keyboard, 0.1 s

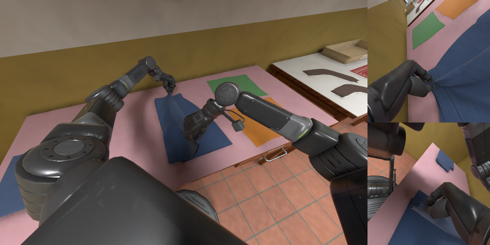R 39 439 250, 1 100 0, -95 1 -30, 0, tips 14 38 124, 21 51 126, 6 51 127, -13 47 122, -28 49 109. L -93 518 657, 0 100 0, -91 0 -41, 1, tips 16 -35 125, 22 -51 126, 4 -51 125, -13 -47 122, -28 -49 110. Base. Head 32 52. Camera 1410, -1 79 61, 100 1 0

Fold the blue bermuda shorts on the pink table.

R> d8 f4 w3 L> d1 f1 w1 x1
